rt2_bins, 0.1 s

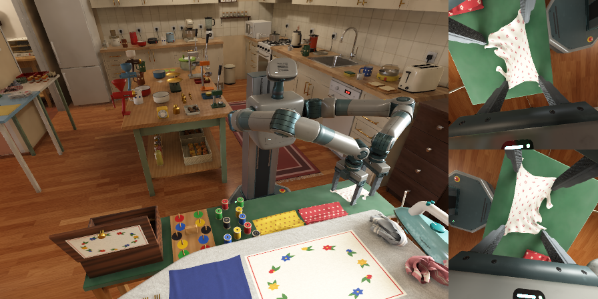R 563 114 813, -1 1 -100, 99 17 -1, 99. L 550 253 813, 0 -1 -100, -99 10 0, 82. Base. Camera 1226 -654 1633, -81 23 -54, 29 96 -3

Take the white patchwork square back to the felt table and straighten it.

0 128 128 128 128 128 128 56 128 128 128 128 128 128 89 128 128 128
